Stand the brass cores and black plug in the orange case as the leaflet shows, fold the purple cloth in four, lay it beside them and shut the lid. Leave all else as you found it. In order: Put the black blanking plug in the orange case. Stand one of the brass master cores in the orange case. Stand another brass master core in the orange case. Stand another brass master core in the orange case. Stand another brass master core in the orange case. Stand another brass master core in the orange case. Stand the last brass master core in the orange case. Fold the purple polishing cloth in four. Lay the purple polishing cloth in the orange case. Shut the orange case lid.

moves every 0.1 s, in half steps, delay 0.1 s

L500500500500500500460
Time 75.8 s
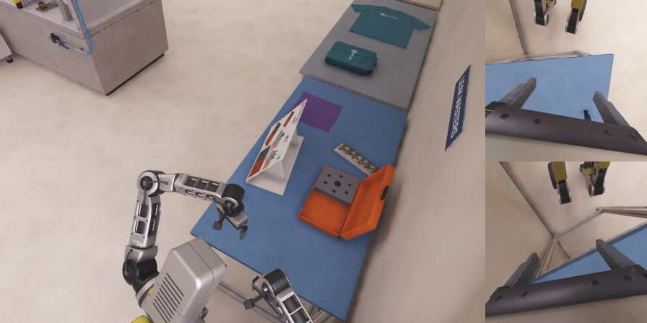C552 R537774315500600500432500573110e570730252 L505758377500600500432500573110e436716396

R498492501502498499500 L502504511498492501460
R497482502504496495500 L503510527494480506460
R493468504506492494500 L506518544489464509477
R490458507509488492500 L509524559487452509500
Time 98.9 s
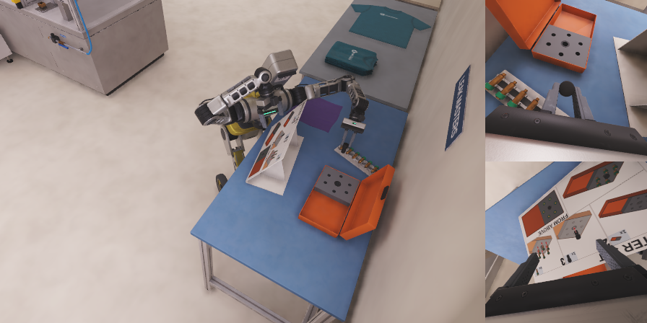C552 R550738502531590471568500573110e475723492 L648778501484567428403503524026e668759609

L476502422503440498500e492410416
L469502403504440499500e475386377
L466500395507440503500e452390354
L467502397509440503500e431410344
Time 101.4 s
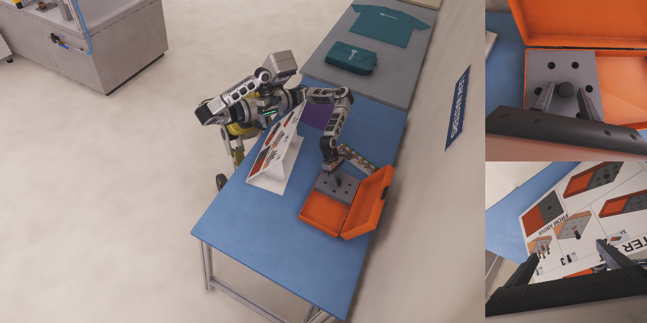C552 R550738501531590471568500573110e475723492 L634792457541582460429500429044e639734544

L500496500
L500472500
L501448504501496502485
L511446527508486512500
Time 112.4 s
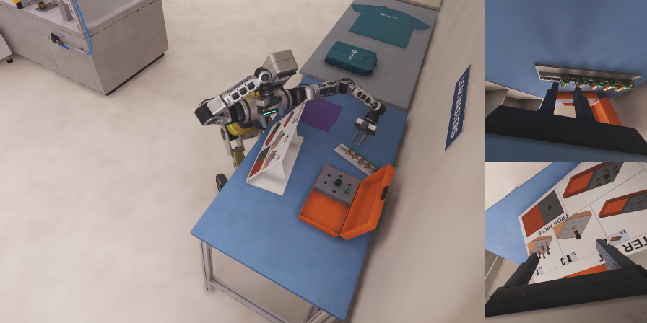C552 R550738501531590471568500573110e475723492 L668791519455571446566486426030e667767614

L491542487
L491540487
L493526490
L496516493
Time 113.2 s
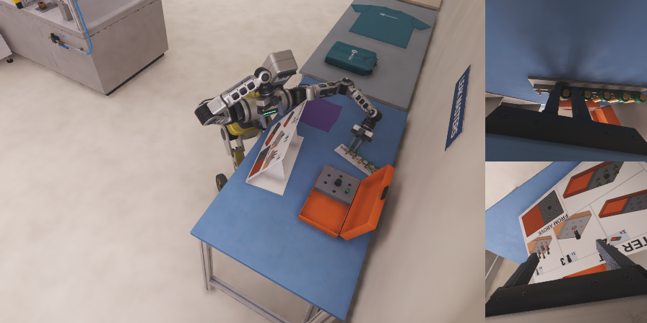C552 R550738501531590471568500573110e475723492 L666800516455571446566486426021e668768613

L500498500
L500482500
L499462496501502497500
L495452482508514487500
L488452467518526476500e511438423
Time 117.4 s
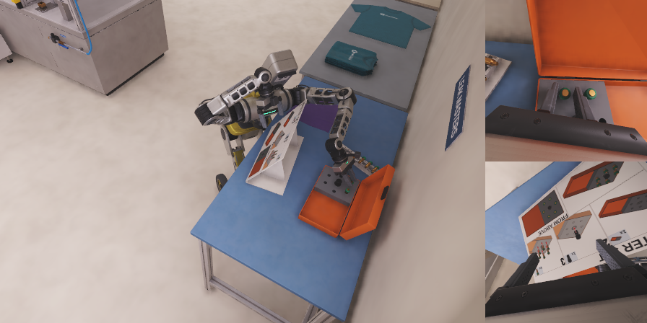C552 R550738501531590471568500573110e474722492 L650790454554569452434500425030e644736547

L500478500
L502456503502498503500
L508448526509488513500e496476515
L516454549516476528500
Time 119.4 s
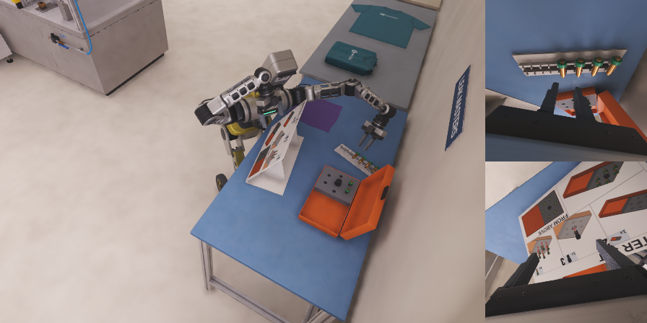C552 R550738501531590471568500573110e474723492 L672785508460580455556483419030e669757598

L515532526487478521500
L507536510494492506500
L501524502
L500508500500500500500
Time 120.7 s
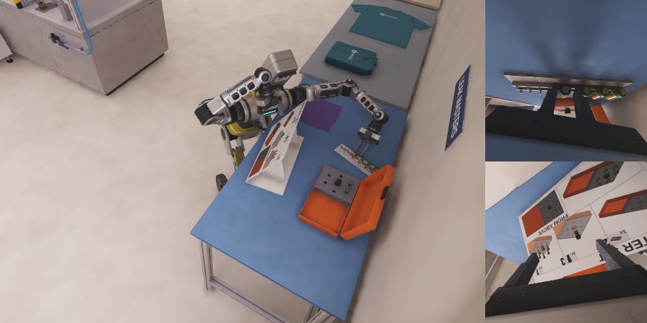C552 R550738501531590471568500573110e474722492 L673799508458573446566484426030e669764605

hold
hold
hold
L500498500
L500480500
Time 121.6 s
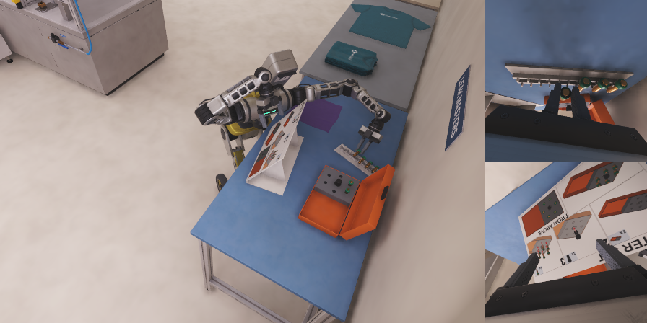C552 R550738501531590471568500573110e475723492 L669790504459580456554483418021e669756596

L458466451520538465500
L458468451518538462500
L458468451515538461500
L458468451512538461500
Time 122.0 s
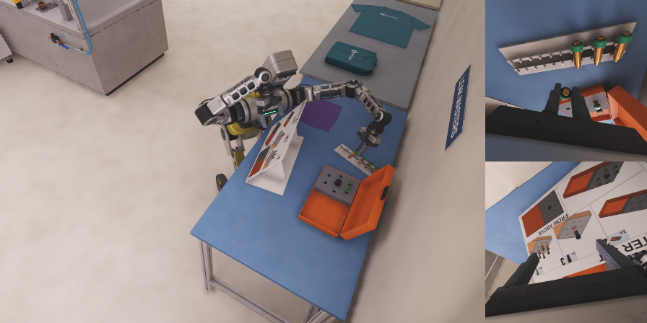C552 R550738501531590471568500573110e475723492 L660783493475595479523484404021e664744575

L458470449510538457500
L457472447507538457500
L459474446503538457500
L459478443499540460500
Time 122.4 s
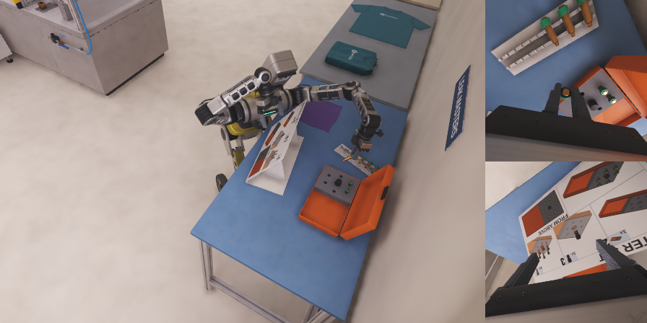C552 R550738501531590471568500573110e475723492 L650777481503599488489488401021e653735559

L460482440497540459500
L459488436494538458500
L459494431492540460500e450480461
L460496430488540460500
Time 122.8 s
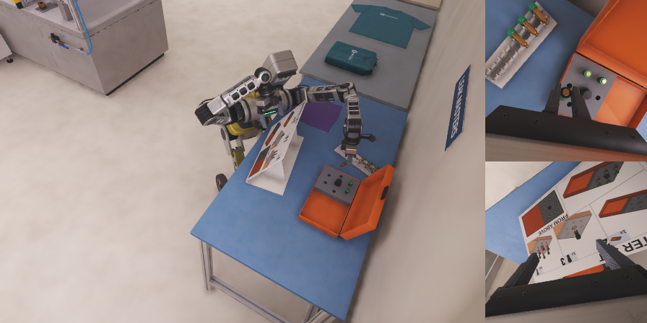C552 R550738501531590471568500573110e475723492 L643774469526595481461493408021e641730548

L460494430483540461500
L459494429480540463500
L461498427478538467500
L465510434476534471500
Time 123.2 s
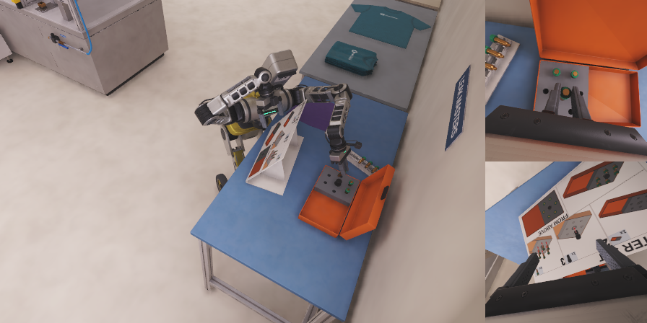C552 R550738501531590471568500573110e475723492 L633773451544578456431499428021e634729543

L469524446479530476500
L482534469487518487500
L494538492
L501522502
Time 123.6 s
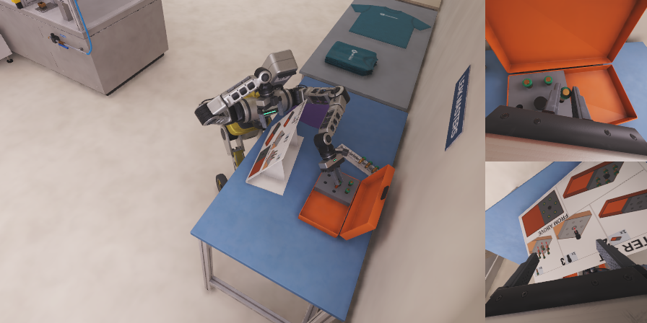C552 R550738501531590471568500573110e475723492 L628778444546568442421500439021e633731540

L501508502500500500500
hold
hold
L500508500
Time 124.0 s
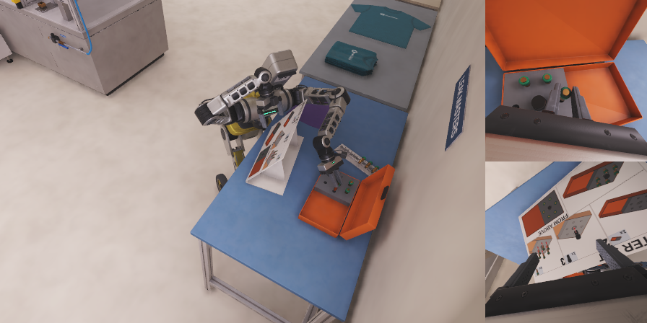C552 R550738501531590471568500573110e475723492 L628781444545568442421500439021e633732540

L501518502
L503522501499500498500
L500522500
L499524498
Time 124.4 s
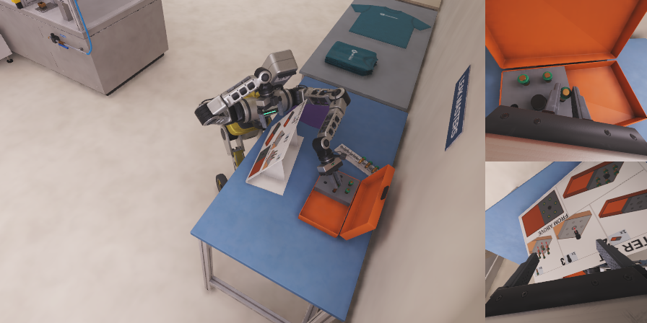C552 R550738501531590471568500573110e475723492 L628785444546567441421500439021e634733540

L500526500
L500520500
L500514500500500500510
L500508500500500500509
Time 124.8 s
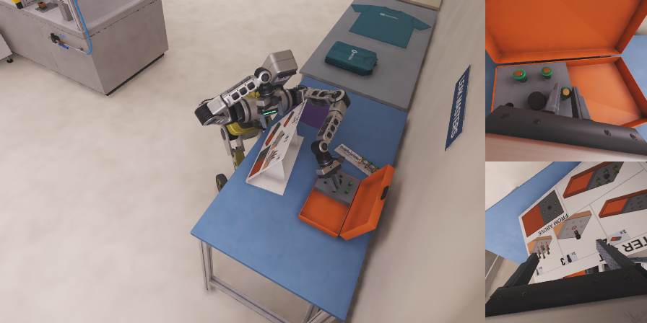C552 R550738501531590471568500573110e475723492 L628789444546567442421500439025e634735539

L500500500
L500478500e494486506
L503456505501498502500
L517450522509488511500
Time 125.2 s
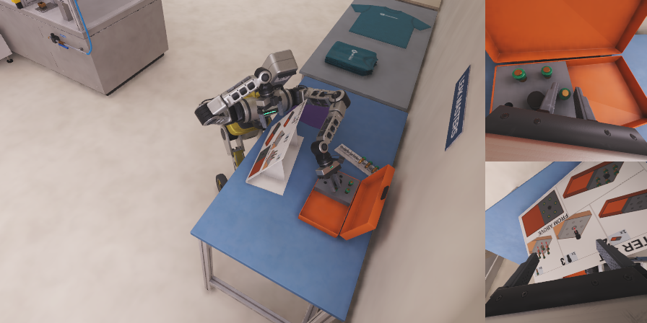C552 R550738501531590471568500573110e475723492 L629785444546567442421500438031e633732540

L535454544517478522500
L545468559523470530500
L549482566525466537500
L550490568521464539500
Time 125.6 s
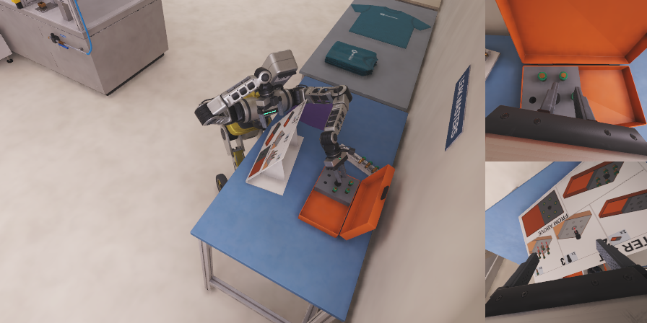C552 R550738501531590471568500573110e474723492 L636778454541582460434496425030e638731545

L551492569518464541500
L550492568515464540500
L550494563512462540500
L550498560509462542500
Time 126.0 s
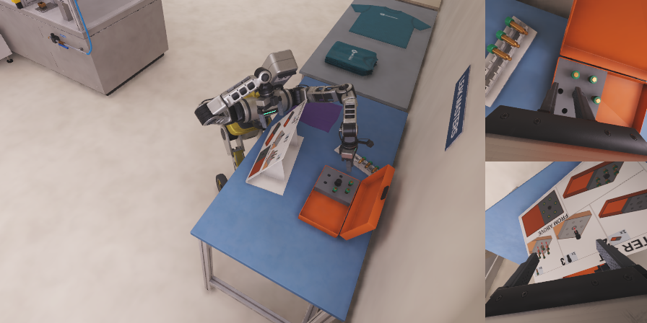C552 R550738501531590471568500573110e474723492 L647776469521596480459490409030e647733552

L548504557506462542500
L547510553502462539500
L548514550498460540500
L550516549495460539500
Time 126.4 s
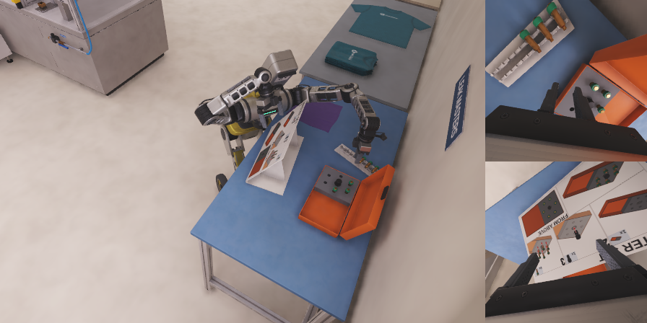C552 R550738501531590471568500573110e474723492 L659777483492598484496484401030e656739562

L548516547494460538500
L546516544491460537500e535530563
L546518544487460538500e534532569
L547518545484460537500
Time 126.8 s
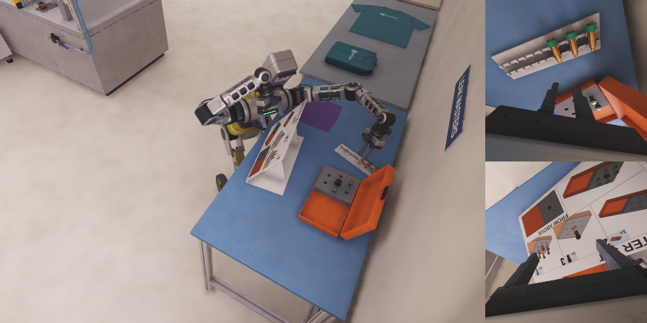C552 R550738501531590471568500573110e474723492 L670781493470591471532481407030e665746576

L546518546483460536500
L545520545481462532500
L541526540482466527500
L526532524488478518500
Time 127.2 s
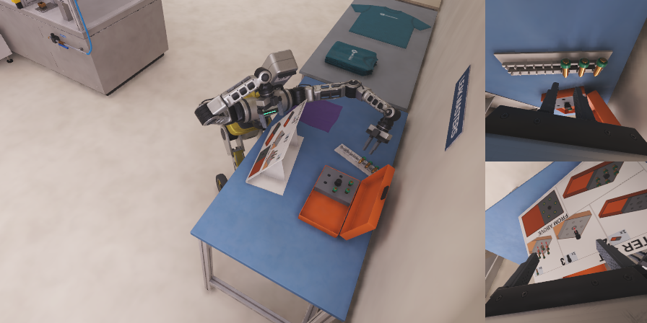C552 R550738501531590471568500573110e474723492 L680786503461577449562481424030e669757594

L510534508
L501522502500498500500
L500508500
L500500500500500500500
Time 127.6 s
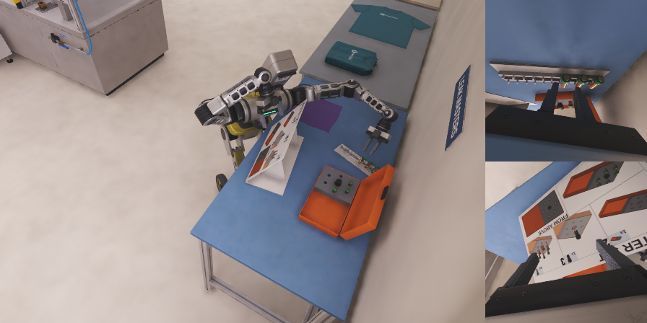C552 R550738501531590471568500573110e474723492 L681791504461574446565481427030e670759597

L500500500
L499504498
L496522491
L492540484
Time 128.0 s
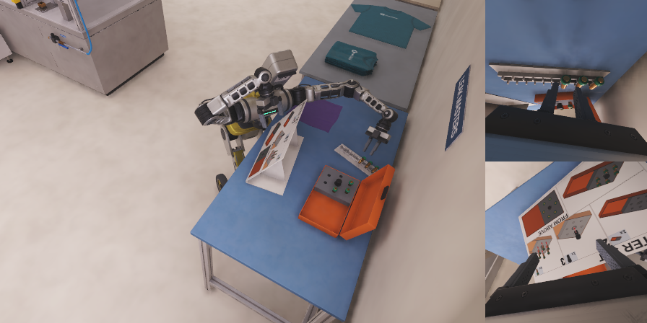C552 R550738501531590471568500573110e475723492 L680794503461574446565481427030e670760597

L493538486
L495528489
L496516493
L498508497500500500471
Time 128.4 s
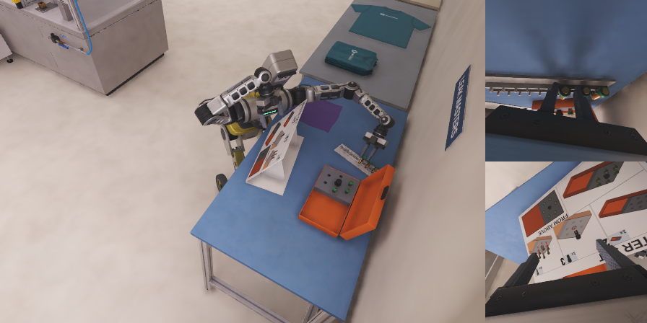C552 R550738501531590471568500573110e475723492 L679799500460574446565481427030e670761595

hold
L502502499
hold
L502498499
L502480499
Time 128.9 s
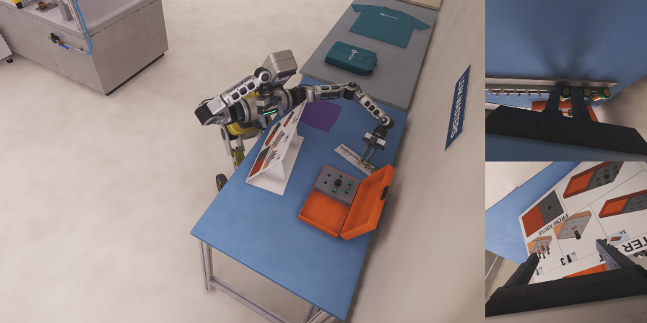C552 R550738501531590471568500573110e475723492 L679800500460574446565482426021e670761595

L498460497502502496500
L484450491510518486500
L472452483518534476500e489450437
L466460477521542467500
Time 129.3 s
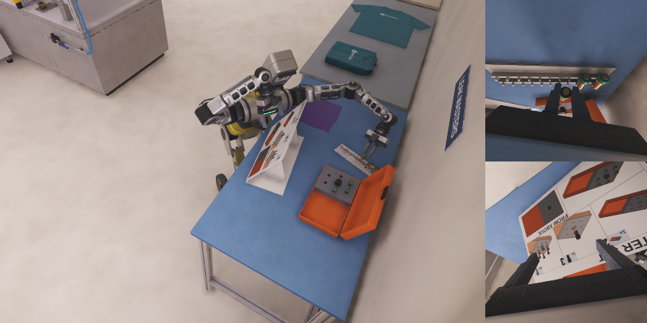C552 R550738501531590471568500573110e475722492 L676790498462582457553481417021e669755588

L463466477519542463500
L463470477516542463500
L466470477514544459500
L464468476511542459500
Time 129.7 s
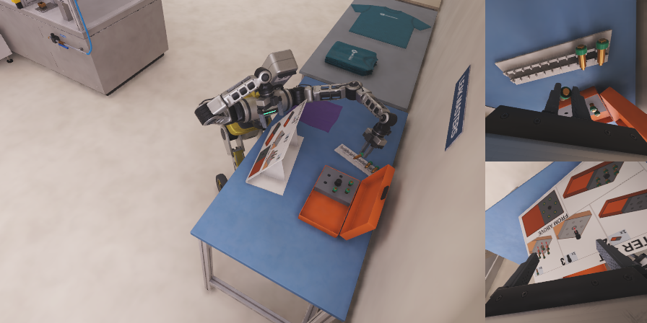C552 R550738501531590471568500573110e475722492 L667782493481596481512483402021e664745574

L463470477508542458500
L464472476504542459500
L463474474501542458500
L463478470497542459500
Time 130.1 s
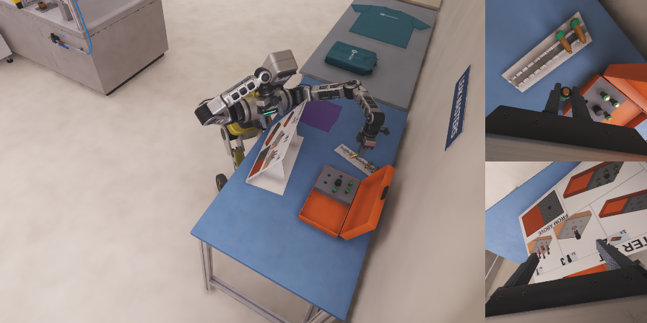C552 R550738501531590471568500573110e475722492 L660777488504599486480487403021e657737566

L465482466494544458500e475470488
L467488465490544461500
L467492462487544463500
L466496460483544463500
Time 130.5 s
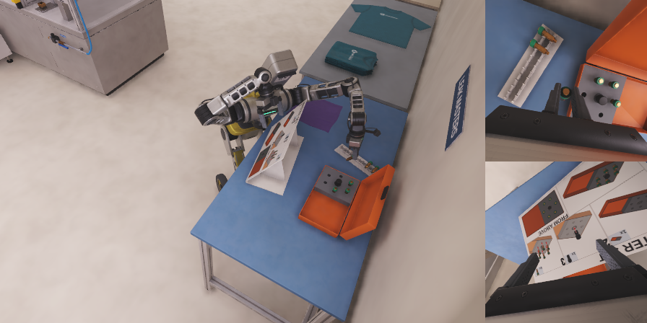C552 R550738501531590471568500573110e475723492 L653774480528592474445493417021e653732564

L465496459478544464500
L466496460475542466500
L468498459474542469500
L470508462473540475500
